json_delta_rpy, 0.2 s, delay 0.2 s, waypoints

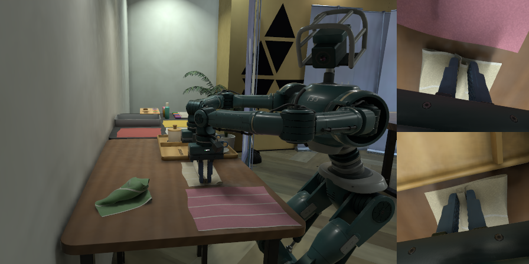R 518 -109 820, 0 -1 -100, -100 0 0, 13. L 521 120 820, -1 0 -100, 100 0 -1, 16. Base. Camera 721 1064 1185, -18 -96 -21, -98 18 2

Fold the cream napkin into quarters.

{"right": {"position": {"x": 9.4, "y": -0.6, "z": 4.5}, "rotation": {"roll": 0.2, "pitch": -0.3, "yaw": -0.1}, "grip": 0.64}, "left": {"position": {"x": 9.8, "y": -0.1, "z": 3.9}, "rotation": {"roll": 0.1, "pitch": -0.4, "yaw": 0.1}, "grip": 0.67}, "base": {"forward": -0.2, "left": 0.1, "turn_left": 0.0}}
